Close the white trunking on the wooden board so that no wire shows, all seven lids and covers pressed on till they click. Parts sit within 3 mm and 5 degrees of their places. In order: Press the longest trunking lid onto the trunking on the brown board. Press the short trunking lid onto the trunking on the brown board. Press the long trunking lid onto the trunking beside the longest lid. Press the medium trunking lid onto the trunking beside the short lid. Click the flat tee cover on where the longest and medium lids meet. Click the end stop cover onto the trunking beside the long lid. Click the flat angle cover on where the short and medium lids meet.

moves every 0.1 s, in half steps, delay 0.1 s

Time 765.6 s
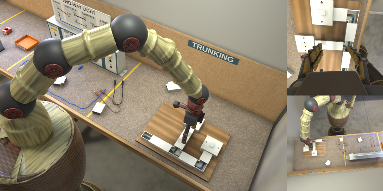C549 R560763421500600499457499410087e492614406

R489492625501474502500
R487494627502472499500
R488496628502472499500
R488496628502472499500
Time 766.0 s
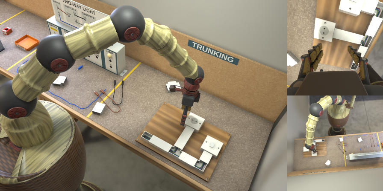C549 R558762447500600499474499403087e490616420

R491496629503472500500
R487498627503474500500
R490496627502474499500
R487496627502474499500
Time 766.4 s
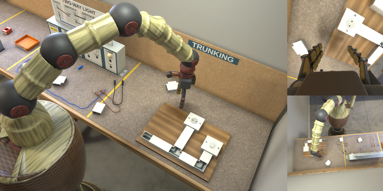C549 R557762473500600499493499400087e488622434

R487498627502474499500
R488504628503476500500
R489510625502478499500
R490522617502482499500
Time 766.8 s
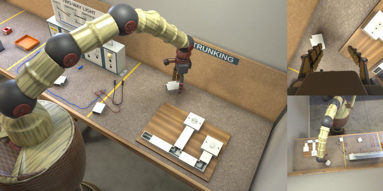C549 R555763499500600499510499401087e485631447

R490532604502486499500
R491538570503490500500
R495534536502494499500
R499520508
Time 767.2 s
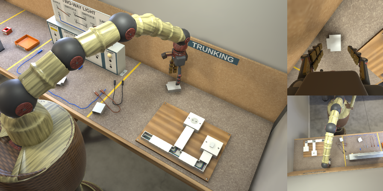C549 R554770517500600499520499402087e484646458

hold
hold
hold
hold
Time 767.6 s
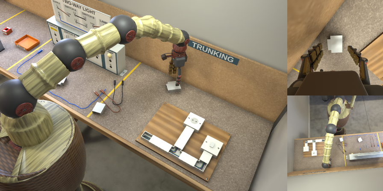C549 R554772518500600499520499402087e484649459

hold
R494520499501500502488
R490544497503500500500
R489558496
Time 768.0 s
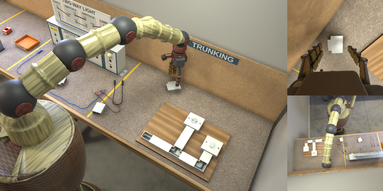C549 R554773518500600500520500402087e484650459

R496546498
R497530500
R496518498
R496504498
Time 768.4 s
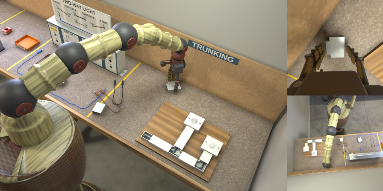C549 R554784518500600500520500402075e485658459

hold
hold
R496496498500500500460
R497498500500500500460
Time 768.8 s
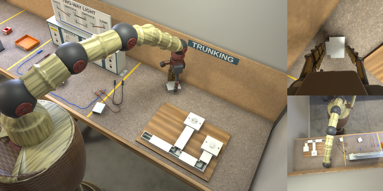C549 R554785518500600500520500402075e485658460

R497498500500500500460
hold
R498494497500500500460
R498494497500500500460
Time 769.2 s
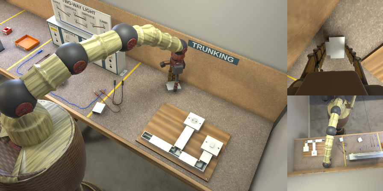C549 R554785518500600500520500402065e485659460

R498494497500500500490
R497496500500500500490
R497494500500500500490
R496496498
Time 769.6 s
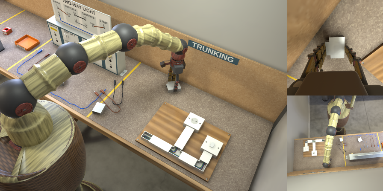C549 R554785518500600500520500402065e485659460

hold
hold
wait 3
R496476498
R496454495
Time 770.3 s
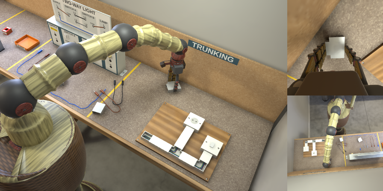C549 R554785518499600500520500402064e485659460

R498420478502504499500
R495406451500510500500
R495406418500516500500
R492426392498520501500
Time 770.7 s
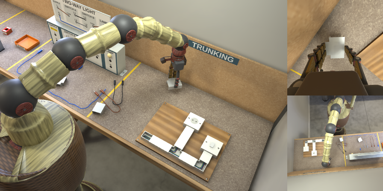C549 R553775515500600501518501402064e484645456

R493454374500524503500
R495472370500526503500
R492486367498528501500
R492492367498528501500
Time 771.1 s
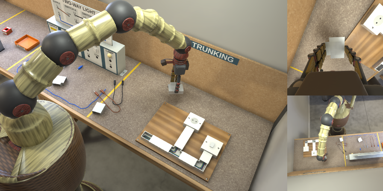C549 R552762491500600502502502400064e484626444

R490494366498530501500
R490496366498530501500
R491496368497530500500
R492498367498530501500
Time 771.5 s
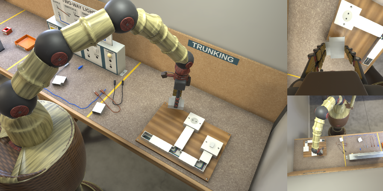C549 R551761464500600502481502402064e484616430

R492498367498528501500
R491500365498528501500
R491504368497526500500
R489510369497524500500
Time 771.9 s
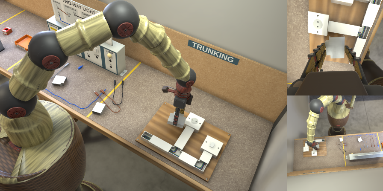C549 R550761441500600502464501407064e486611416

R491520378497520500500
R491534388498516501500
R494538424498512501500
R496536460
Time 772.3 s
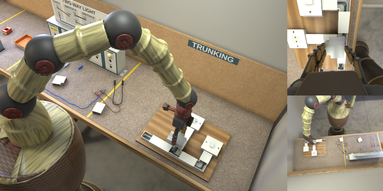C549 R548765415500600501450501414064e488611402

R497520490499502498500
hold
hold
hold
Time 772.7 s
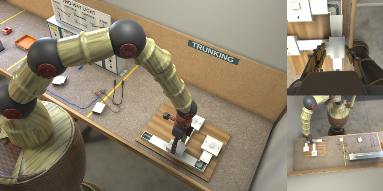C549 R548771408499600501446500416064e490614400

hold
R499498498
hold
R500498500
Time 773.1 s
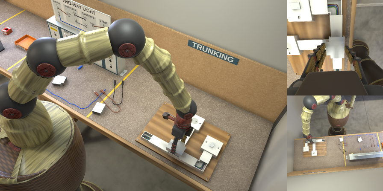C549 R548771408499600501446500416064e490614400

hold
hold
hold
R496508498500502500500
R496518498498502501500
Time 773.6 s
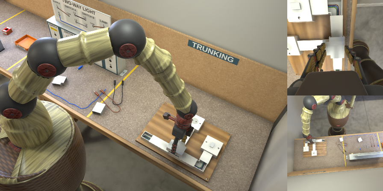C549 R548771408499600501446500416064e490614400

R494526499
R497522500
R496522501
R496522498
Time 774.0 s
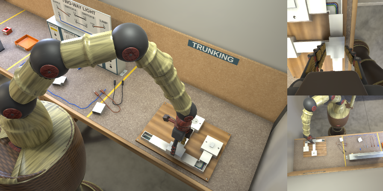C549 R548776408499600500446499416064e492618400

R496518498
R499510498502500499510
R497502500500500500509
hold
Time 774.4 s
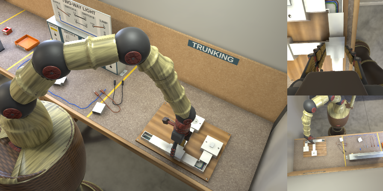C549 R548780407499600500446500416064e494621400

hold
hold
hold
R497494500
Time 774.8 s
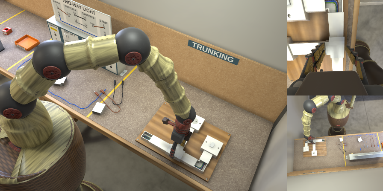C549 R548781407499600500446499416073e494622400

R497488500
R497480500
R497482500
R498488501
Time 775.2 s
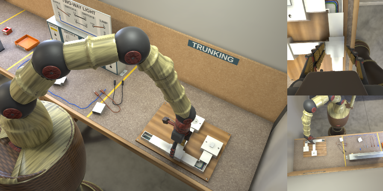C549 R548780407499600500446499416074e493620400

hold
R500496500500500500470
R497496500
hold
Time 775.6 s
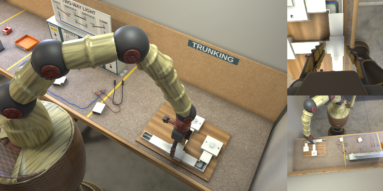C549 R548778408499600500446499416074e493620400

hold
hold
hold
hold
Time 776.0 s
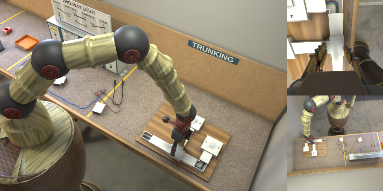C549 R548778408499600500446499416054e493620400

hold
hold
R497504500
R497514500
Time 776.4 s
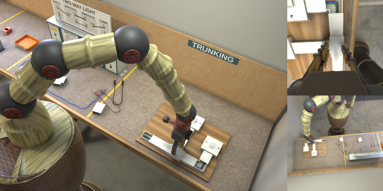C549 R548778408499600500446499416044e493620400

R497520500
R497520500
R496520498
hold
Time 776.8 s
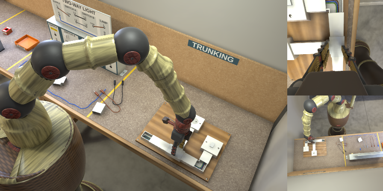C549 R548780408499600500446500416044e494622400

R496520498500500500500
hold
hold
R496502498500500500529
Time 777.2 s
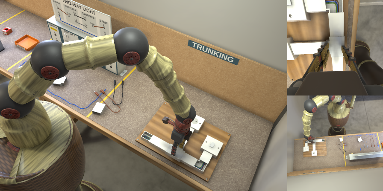C549 R548780408499600500446500416044e494622400

R491480502
R469446516500490500500
R441416535500480497500
R407420557500466497500
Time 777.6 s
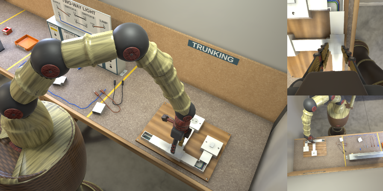C549 R546774410499600500449499414045e492618401

R386446568500456500500
R381472575498446501500
R385486577500440503500
R385496577500436503500
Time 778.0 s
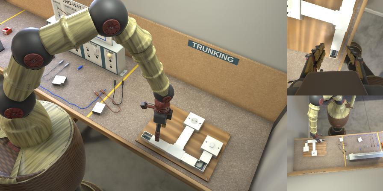C549 R524764423501600499478500402074e479603409

R381498575501432502500
R379498576501428502500
R377496576501428502500
R378498577500428500500
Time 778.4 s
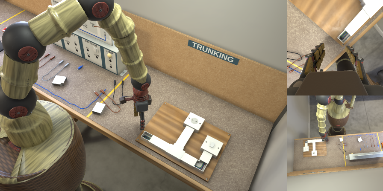C549 R504764437500600499519499402074e468598420

R378498577501428502500
R381500578501430502500
R381500578501432502500
R381504578501436502500
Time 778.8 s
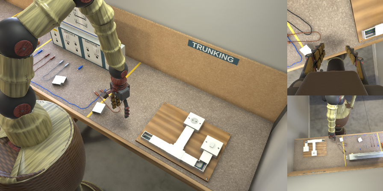C549 R478764454501600499568499426074e455595432

R381510575501442502500
R387524573501450502500
R399536566501458502500
R430542544502470503500
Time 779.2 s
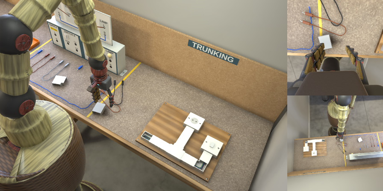C549 R455768469501600499590498457074e441596446

R463538521502482503500
R488524504
R498508501501498502500
hold
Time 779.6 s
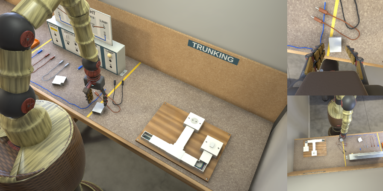C549 R448775473500600499595499467074e437603454

hold
hold
R499522496500500500488
R501544494
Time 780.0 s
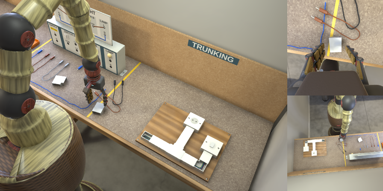C549 R448775474500600500595500467074e437603455

R499554493501500502500
R502544499
R501532494
R499518496
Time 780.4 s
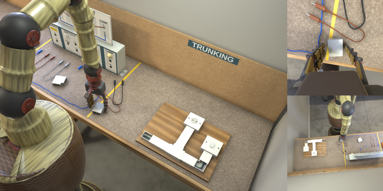C549 R448784473500600499595500468071e440611459

R499508496
Re508506517
Re511502517
R500496497500500500460
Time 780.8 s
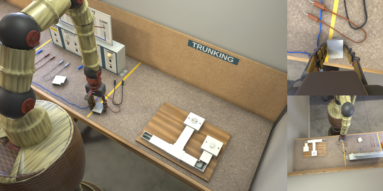C549 R448787473500600500595500467062e441614460

R500496497500500500460
R500496497500500500460
R500498497
R500498497502500499460
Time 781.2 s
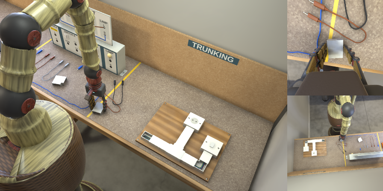C549 R448787473500600500595500468059e441614460

R500498497502500499460
R500498497500500500490
R500498497500500500490
R500498497500500500490
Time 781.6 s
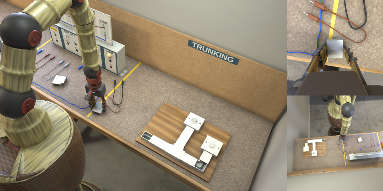C549 R448787473500600500595500467050e441614461

hold
hold
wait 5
R502498496
hold
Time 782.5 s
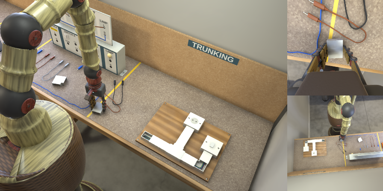C549 R448787473500600500595500467050e441614461

hold
hold
R499480496
R504458495500498500500
R517426486502488499500
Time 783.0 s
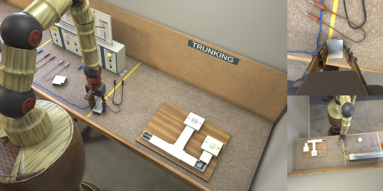C549 R448785473500600500595500467050e441613461

R535408473500476500500
R561412455500464500500
R585432439498454501500
R600456430497446500500
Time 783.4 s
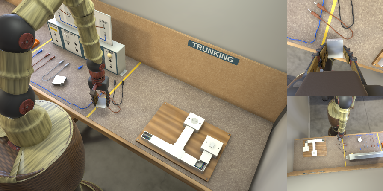C549 R454770469500600501598500481050e442599449

R606472428499440498500
R608484427498436497500
R605492423498434497500
R605496423498434497500
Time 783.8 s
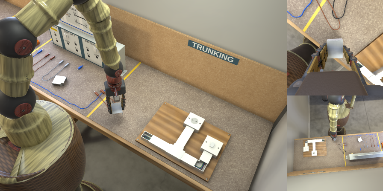C549 R474764455499600501598501521050e453594434

R604500422499434498500
R608504424499436498500
R605512423499442498500
R600524430498450497500
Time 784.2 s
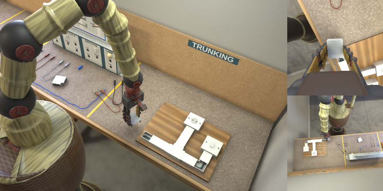C549 R498765438499600501575500566050e465596422

R588534437498458497500
R560538456498470497500
R530534477499482498500
R507520492
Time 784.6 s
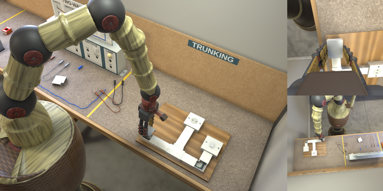C549 R513771428499600501556500583050e476604414

R498506497
hold
hold
R500498500
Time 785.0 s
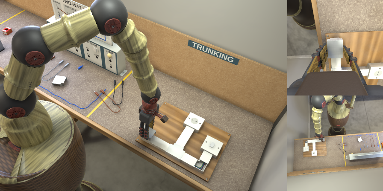C549 R514773427499600500555500584050e478606414

hold
hold
R497496502
hold
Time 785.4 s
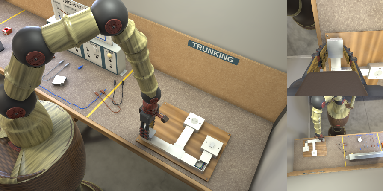C549 R514773427499600500555500584050e478607414

hold
hold
R494508499500498497500
R494520499
R493526498
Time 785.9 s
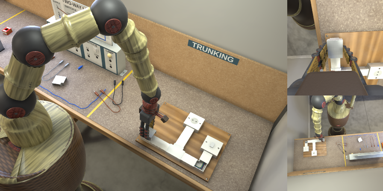C549 R514774428500600501554500584050e478607415

R497524500
R499522498
R497524500
R497526500
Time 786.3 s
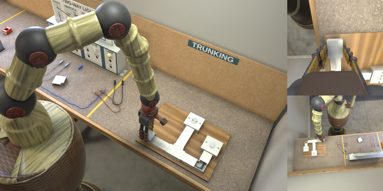C549 R514779427500600500554500584050e481611416

R497524500
R497522500
R496522501
R496524501
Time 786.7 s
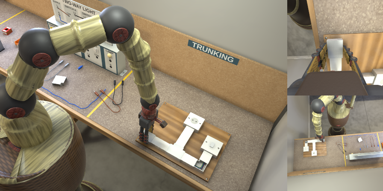C549 R514784427500600500554500584050e483615416

R496522501
R496512501
R496504501
R496498501
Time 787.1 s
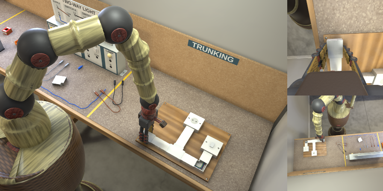C549 R514784427500600500554500584050e483615417

R496492501
hold
hold
hold
